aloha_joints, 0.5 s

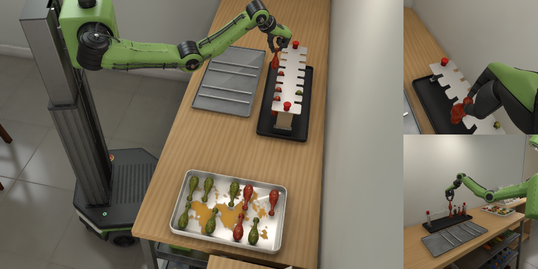R joints 69 -11 58 -89 -2, 736 -26 243, 1 5 -100, 98 20 2, 5, tips 13 32 124, 16 61 125, 7 45 64, -10 43 57. Torso joints 699. Base. Camera 351 -1310 1200, 4 67 -74, 100 -8 -1
[1.199, -0.189, 1.006, -1.545, -0.030, 0.06, 0.013, 0.032, 0.124, 0.016, 0.061, 0.125, 0.007, 0.045, 0.064, -0.010, 0.043, 0.057, 0.699, 0.000, 0.000, 0.000]

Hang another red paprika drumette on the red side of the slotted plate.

[1.112, -0.217, 0.858, -1.311, 0.010, 0.00, 0.015, 0.046, 0.120, 0.019, 0.047, 0.121, 0.007, 0.045, 0.063, -0.011, 0.044, 0.056, 0.699, 0.000, 0.000, 0.000]
